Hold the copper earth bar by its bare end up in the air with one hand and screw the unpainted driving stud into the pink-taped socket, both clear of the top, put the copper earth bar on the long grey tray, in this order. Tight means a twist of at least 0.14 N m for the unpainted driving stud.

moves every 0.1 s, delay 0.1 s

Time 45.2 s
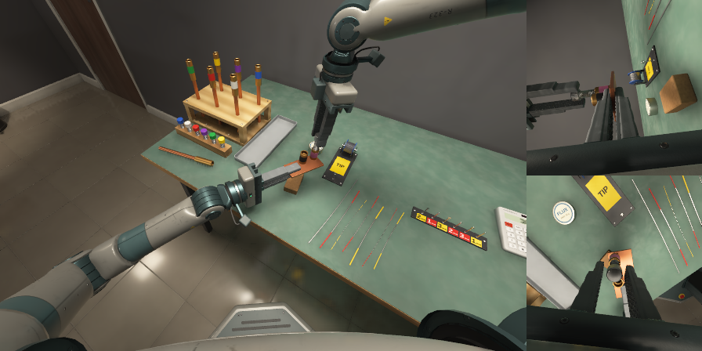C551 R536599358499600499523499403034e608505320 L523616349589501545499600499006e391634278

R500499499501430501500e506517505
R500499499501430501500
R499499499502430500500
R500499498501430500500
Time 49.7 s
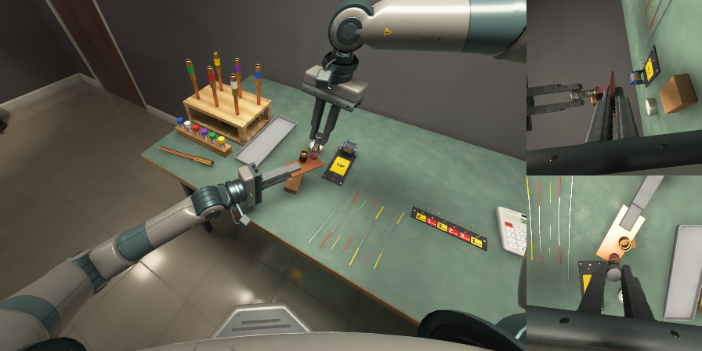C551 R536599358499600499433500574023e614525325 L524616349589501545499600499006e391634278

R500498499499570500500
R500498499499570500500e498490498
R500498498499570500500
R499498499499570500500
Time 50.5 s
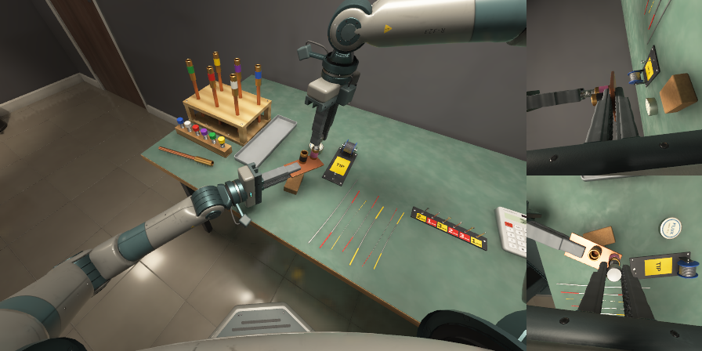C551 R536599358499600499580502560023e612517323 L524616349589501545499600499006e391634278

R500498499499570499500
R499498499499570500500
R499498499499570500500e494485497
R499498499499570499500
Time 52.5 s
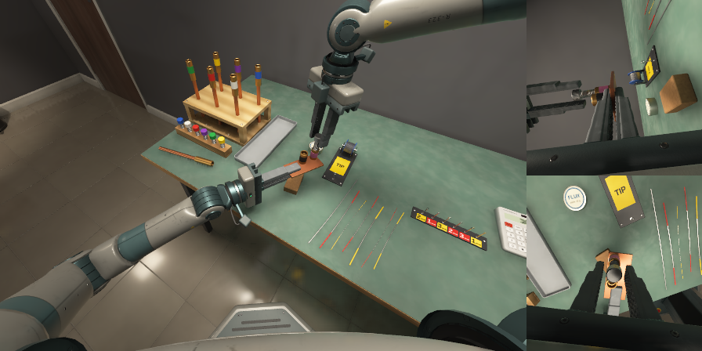C551 R536600358499600499552499414034e609508321 L523617349589501545499600499006e391634278

R500499499502430501500
R499499498501430501500e504516505
R500499499501430501500
R500499499501430500500
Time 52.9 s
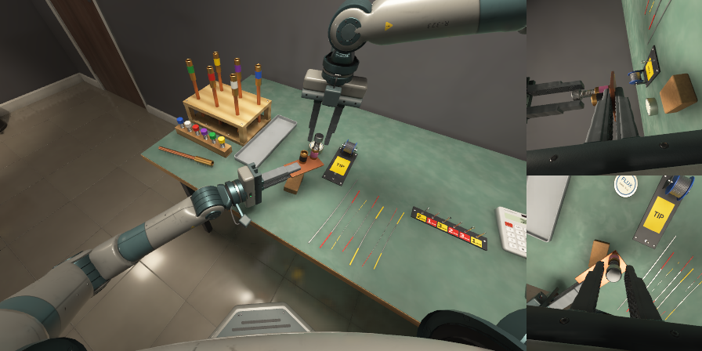C551 R536599358498600499598501480034e611513322 L523616349589501545499600499006e391634278

R500499499502430501500e502514504
R499499498501430501500
R499499499501430501500
R499499499501430501500e502514504
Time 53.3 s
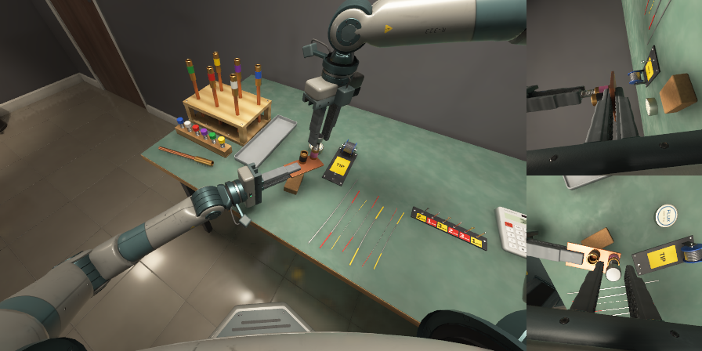C551 R536600358499600499580502559034e613518323 L523616349589501545499600499006e391634278

R500499499501430501500
R500499499501430501500e501511503
R500499498501429501500
R499499499502429501500
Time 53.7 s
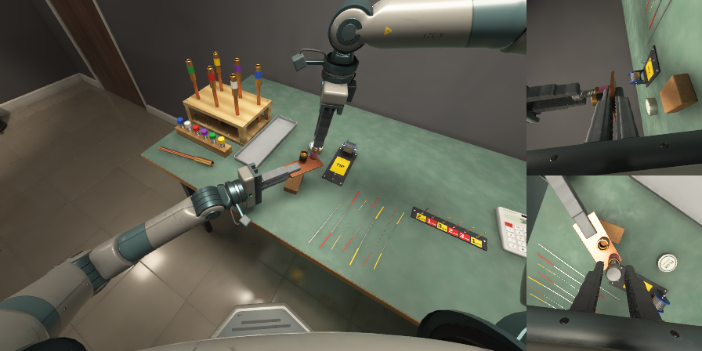C551 R536600358499600499510502599034e614522324 L523616349589501545499600499006e391634278

R500499498501430501500e501511503
R500499499501430500500
R500499499501430500500
R499499499502430500500e500511503
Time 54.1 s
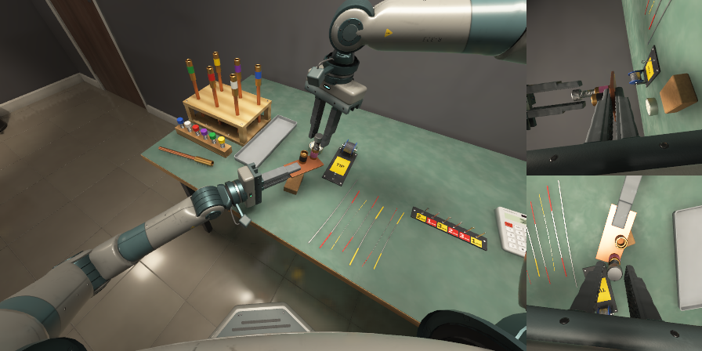C551 R536600358498600499433500574034e614526325 L523616349589501545499600499006e391634278

R499499499501430501500
R499499498501430501500e500508502
R500499498501430501500
R500499499501430501500
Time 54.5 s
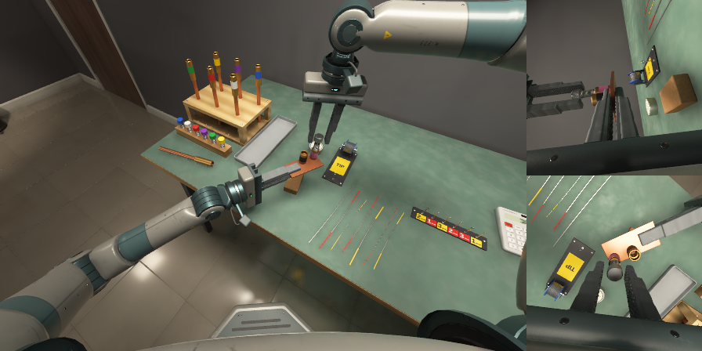C551 R536600358498600499400498500034e615529325 L523617349589501545499600499006e391634278

R500499499501430500500e498508503
R500499499502434500500
R499499499501453500500
R499499498501475500500
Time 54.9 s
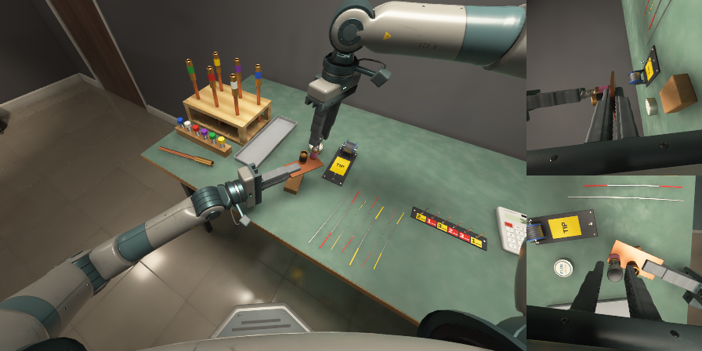C551 R536600358499600499432498427034e615532326 L523617349589501545499600499006e391634278

hold
hold
R500499499500500500500
hold
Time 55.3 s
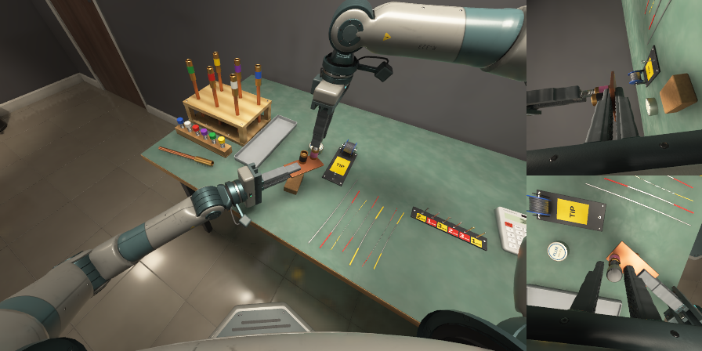C551 R536600358499600499450499414034e615533326 L523616349589501545499600499006e391634278

hold
R499499499500500500466
hold
hold
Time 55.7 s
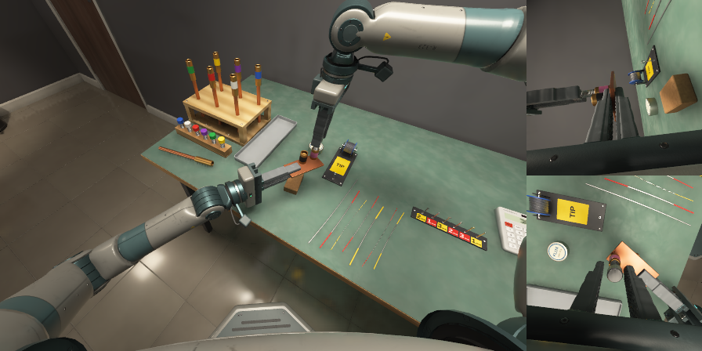C551 R536600358499600499450498414034e615533326 L523616349589501545499600499006e391634278

R500499499
R500499499500513500500
R500499499500535500500
R500499499499555499500e498494500
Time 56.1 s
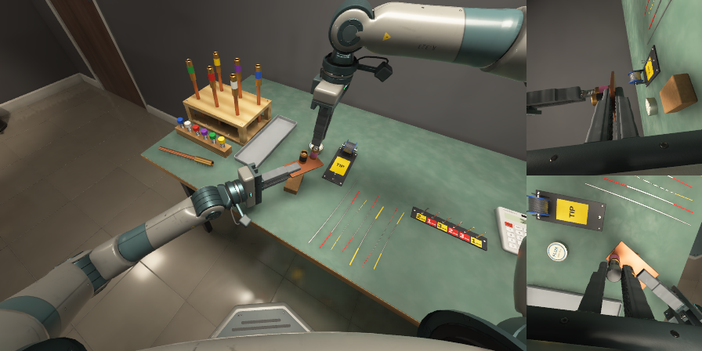C551 R536600358498600499447498415023e615533326 L524616349589501545499600499006e391634278

R499499499499565499500
R499499499499569499500e498490499
R499498499499570499500
R500498499499570500500
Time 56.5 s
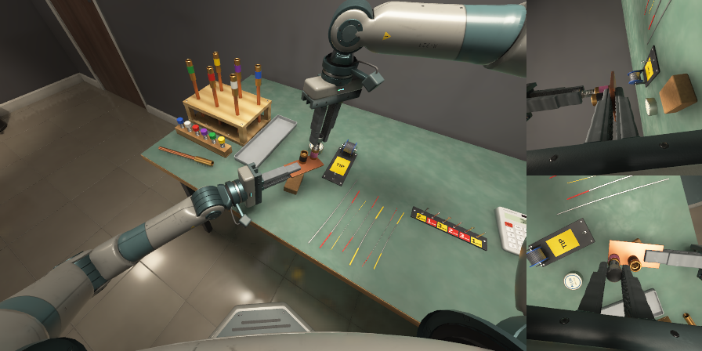C551 R536600358499600499405498469023e615530326 L524616349589501545499600499006e391634278

R500498499499570500500e498491499
R500498499499570500500
R500498499499570500500
R499499499499570500500e497490499
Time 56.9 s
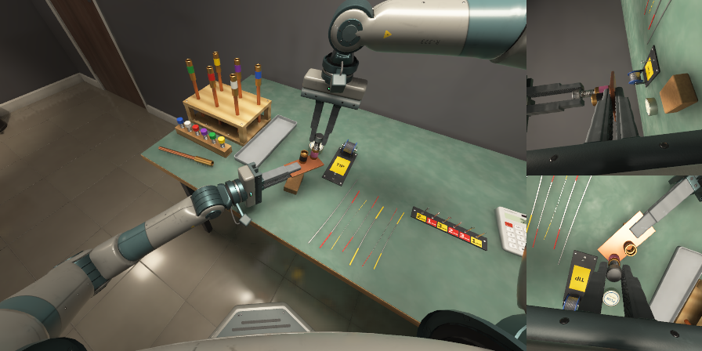C551 R536600358499600499413499550023e614527325 L524616349589502545499600499006e391634278

R499499499499571500500
R499498499499571500500
R500498499499570500500
R500498499500570500500e497489498
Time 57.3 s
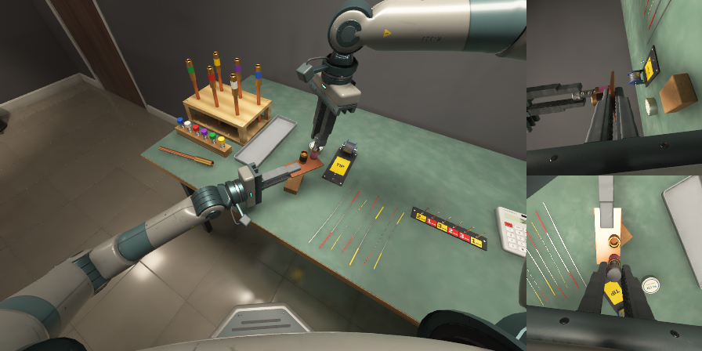C551 R536600358499600499479501598023e614524324 L524616349589502545499600499006e391634278

R500498499499570499500
R500498499499570499500
R500498499499570500500e496488498
R500498499500570500500
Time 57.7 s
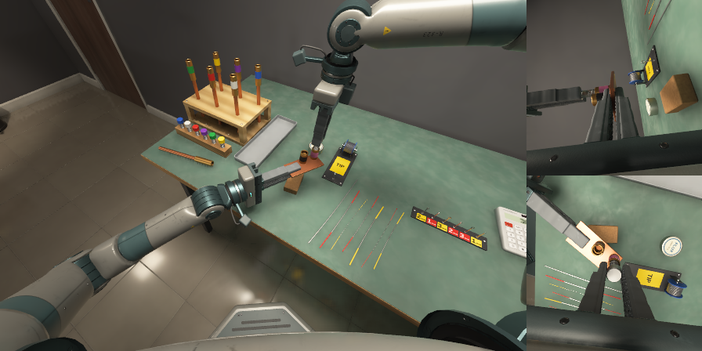C551 R536600358499600499558502582023e613520324 L524616349589501545499600499006e391634278

R500498499500571500500
R499498499499571499500
R499498499499570499500e494486498
R499498499499570499500
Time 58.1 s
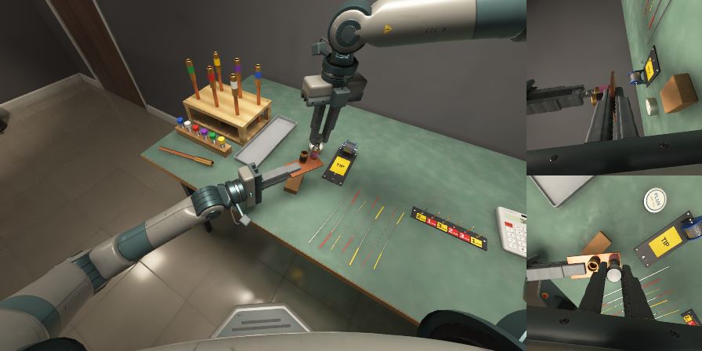C551 R536600358499600499599501512023e612516323 L524616349589501545499600499006e391634279

R500498499500570500500
R500498499500570500500e494485497
R500498499499570500500
R499498499499570500500
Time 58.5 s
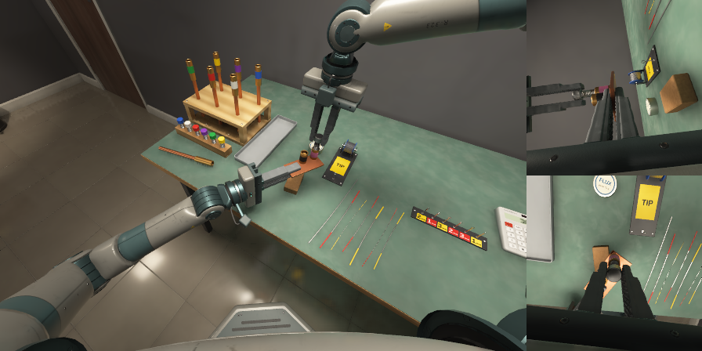C551 R536600358499600499575500434023e610510322 L524616349589501545499600499006e391634278

R499498499499570499500e490483497
R499498499499558500500
R500498499500536500500
R500499499500516500511
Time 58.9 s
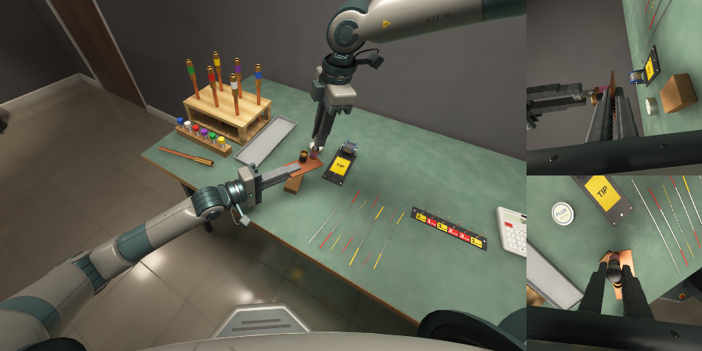C551 R536600358499600499505499400023e607505320 L524616349589501545499600499006e391634278

R500499499
hold
hold
R499499498500487500500
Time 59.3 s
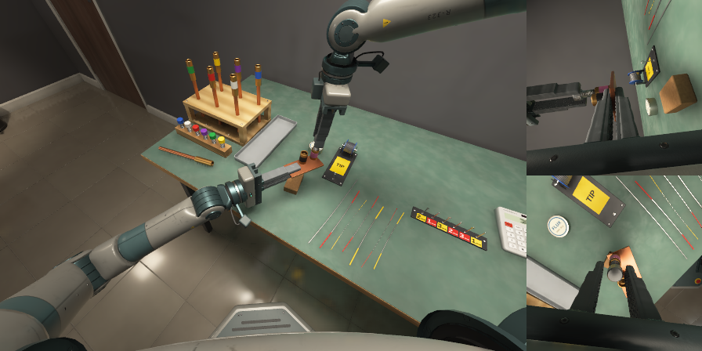C551 R536600359499600499491499400034e607504320 L523617349589501545499600499006e391634278

R500499498501465501500
R500500499501445501500
R500500499501434501500e506517505
R500500499501431500500
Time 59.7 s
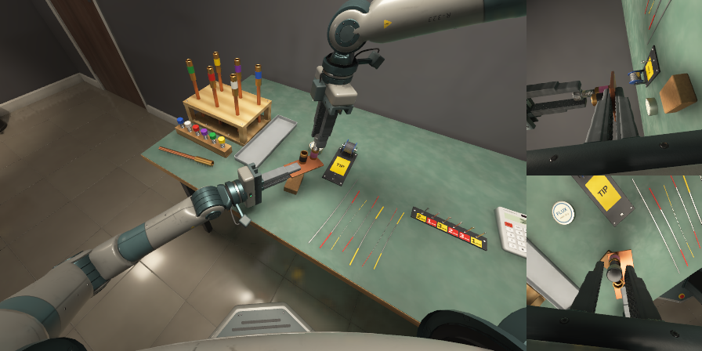C551 R536600359498600499523499403034e608507321 L523616349589501545499600499006e391634278

R500499499501430500500
R500499499502430501500
R499499499501430501500e506516504
R500499499501430501500
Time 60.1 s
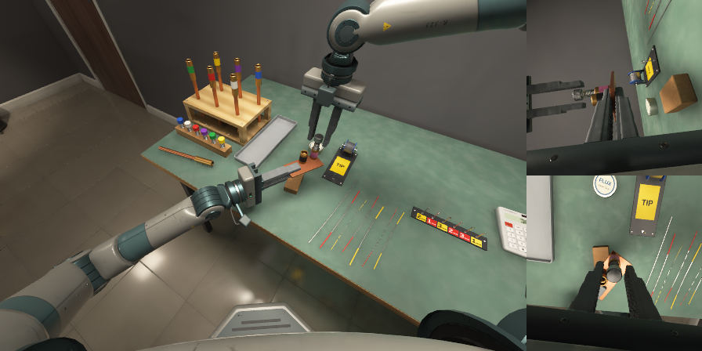C551 R536600359499600499587500451034e610512322 L524616349589501545499600499006e391634278

R500499498501430500500
R499499498501430501500e504513503
R499499499501430501500
R499499499501430501500
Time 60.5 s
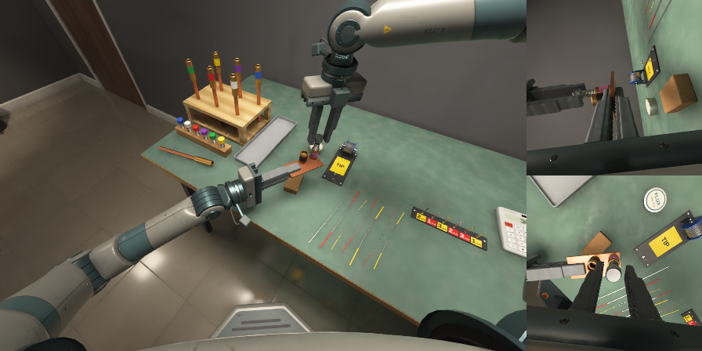C551 R536600358499600499595501532034e612517323 L523616349589501545499600499006e391634278

R500499499502430501500
R500499499502430501500e502513503
R500499499501430501500
R500499498501430500500
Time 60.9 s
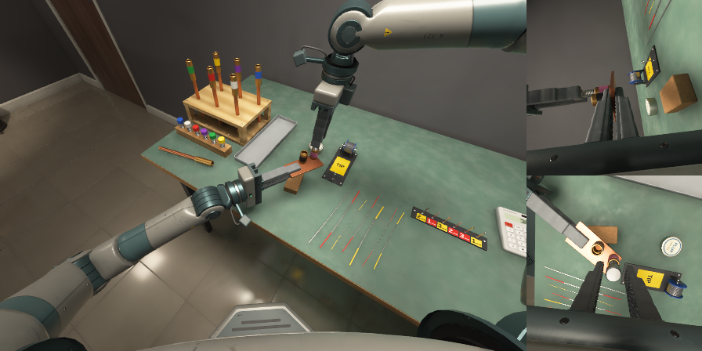C551 R536600359498600499540501592034e614522324 L523616349589501545499600499006e391634278

R499499498501430500500e500510503
R499499499501429500500
R499498499501429501500
R500499499501430501500e501509502
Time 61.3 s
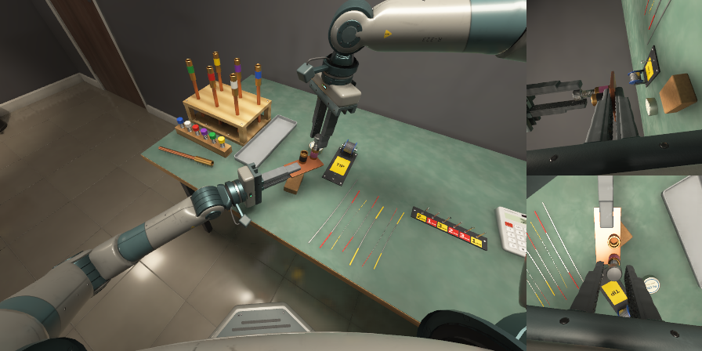C551 R536600358499600499459500591034e614525324 L523616349589501545499600499006e391634278

R500500499501430501500
R500499499502430500500
R499499498501430500500
R499499498501430500500e500511503
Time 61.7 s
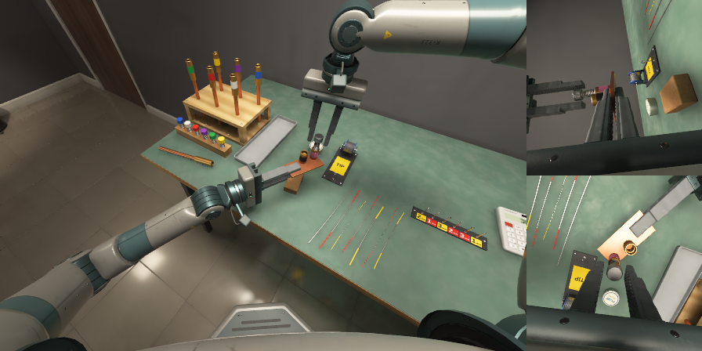C551 R536600359498600499405499531034e615528325 L523616349589501545499600499006e391634278

R500499499501430500500
R500499499501430501500e499506502
R500499499501430501500
R500499499501442501500
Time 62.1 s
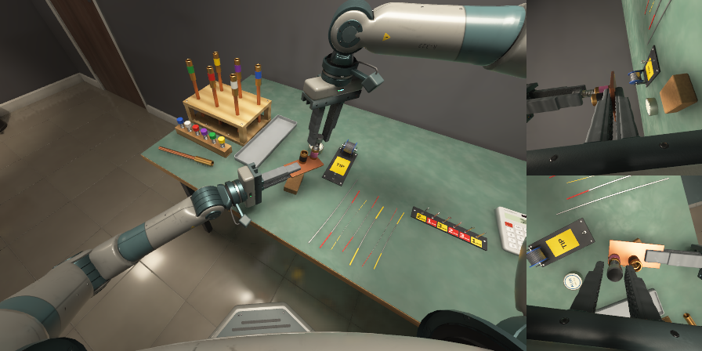C551 R536600359498600499413498450034e615532326 L523616349589501545499600499006e391634278

R500499499501464500500
hold
hold
hold
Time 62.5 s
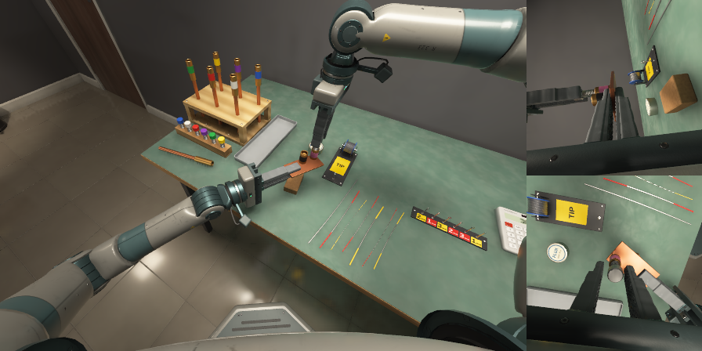C551 R536600359498600499449498414034e615533326 L523616349589501545499600499006e391634278

hold
R499499498500500500466
R499499498500504500500
R499499498500523500500
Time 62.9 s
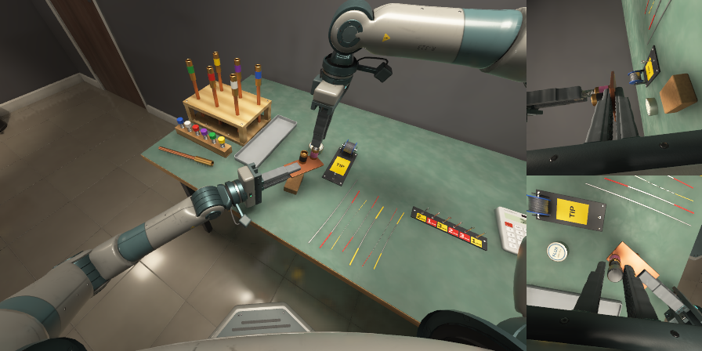C551 R536600358499600499450498414023e615533326 L523616349589501545499600499006e391634278

R499499499500546499500e498494500
R499499499500562499500
R499499499499568499500
R500499499499570499500e497492500
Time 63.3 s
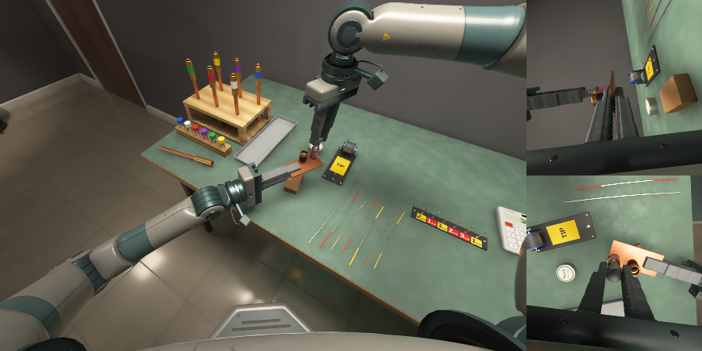C551 R536600358499600499413498450023e615531326 L523616349589501545499600499006e391634278

R500498499499570499500
R500498499499570499500
R499499499499570499500e497492500
R499499499499570499500
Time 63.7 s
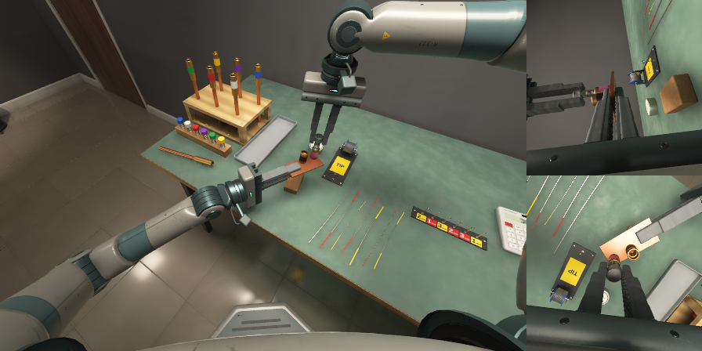C551 R536600358499600499405499531023e614529325 L524616349589501545499600499006e391634278

R500498499499570499500e497489499
R500498499499570499500
R500498499499571500500
R500498499499571500500e498490498
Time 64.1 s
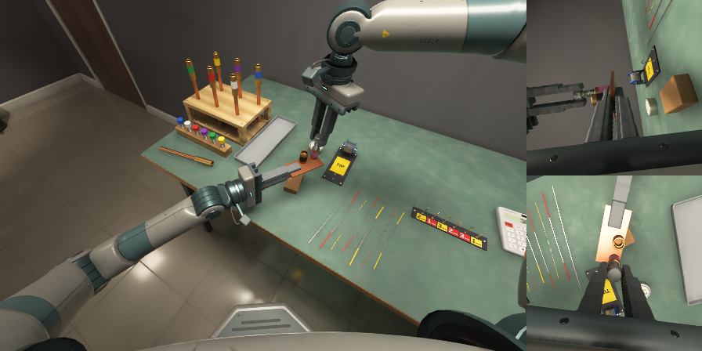C551 R536600358499600499458501591023e614525325 L524616349589501545499600499006e391634278

R499498499499570500500
R499498498499570500500
R499498498499570500500e497489498
R500498498499570500500
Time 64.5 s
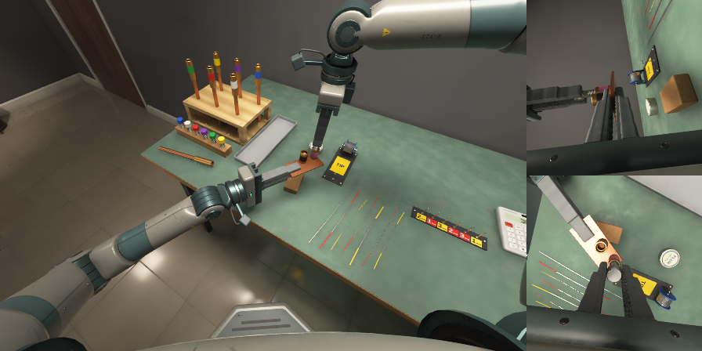C551 R536600358499600499540502592023e613522324 L524616349589501545499600499006e391634278

R500498499499570500500
R499498499499570500500e496488498
R499498499499571500500
R499498499499571500500
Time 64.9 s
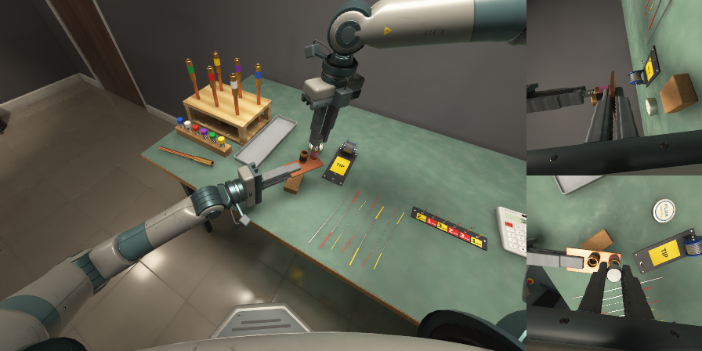C551 R536600358499600499595502532023e612517323 L524616349589501545499600499006e390634279

R499498498499570500500e495485497
R499498499499570500500
R499498499499570500500
R499498499499570500500
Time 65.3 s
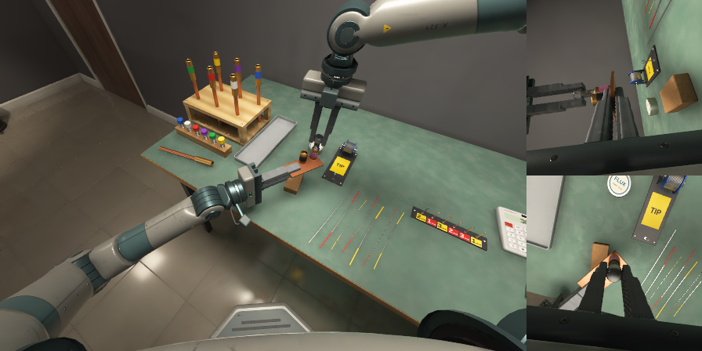C551 R536600358499600499587501451023e610512322 L523616349589501545499600499006e391634278

R499498499499570500500e493485497
R499498499499570500500
R499497499499567500500
R499498499499547500500
